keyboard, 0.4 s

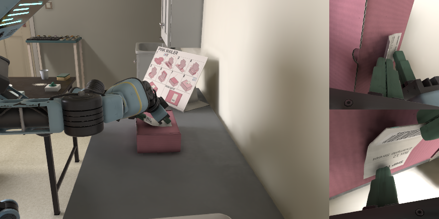R 19 447 1072, 46 70 55, -47 -32 82, 0. L -78 436 1077, 86 51 11, 50 -86 4, 0. Base. Camera 538, 1 35 94, 100 -2 0

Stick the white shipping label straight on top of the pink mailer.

L> a3 r1 z13
